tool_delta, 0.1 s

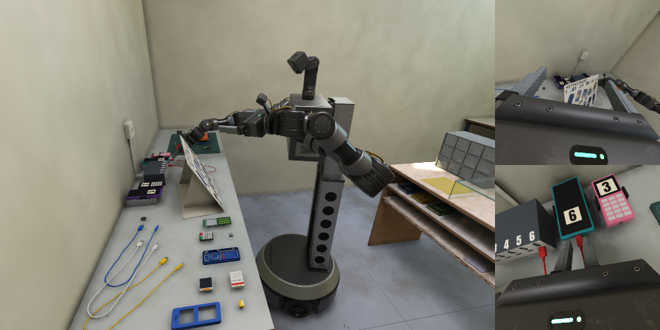R -459 623 1497, -73 67 -11, -11 4 99, 20. L -46 215 824, -86 11 51, 48 -20 85, 110. Base. Camera 696, 1 41 91, 100 -2 0

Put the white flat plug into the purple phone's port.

R493500467495492516520 L500501500500500500500 B500500500
